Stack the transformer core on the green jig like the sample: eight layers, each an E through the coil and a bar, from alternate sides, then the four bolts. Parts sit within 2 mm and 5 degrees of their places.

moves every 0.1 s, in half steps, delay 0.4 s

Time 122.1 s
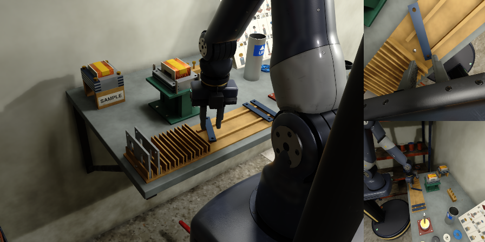C536 R518630430499600503600500509030e534497391

R502516499
R502512499
R500508500
hold
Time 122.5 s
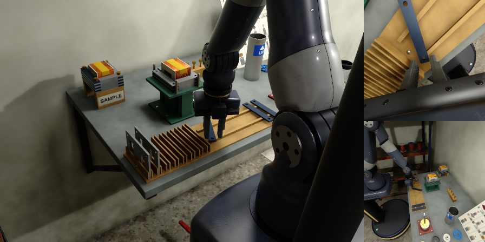C536 R520637428500600502600500508025e533500396

hold
R502498499500500500475
hold
hold
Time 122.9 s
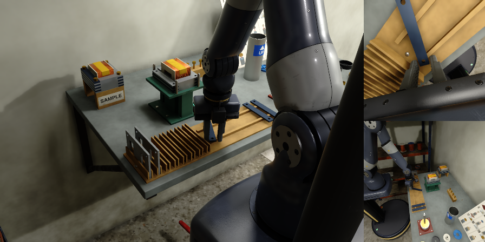C536 R520640428500600502600500509025e532501399

hold
R499496498
R499476498501498502500
R501450498501494502500
R503428497500482500500
